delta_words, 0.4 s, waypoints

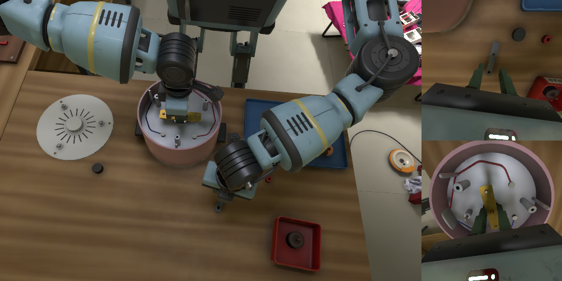R -34 616 338, 0 100 0, -5 0 -100, 23. L 81 670 154, 0 100 0, 96 0 -30, 34. Base. Camera 730, 6 92 40, 100 -7 0

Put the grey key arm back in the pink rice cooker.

R down 1 tipaway 0 open 19 L right 0 B500500500
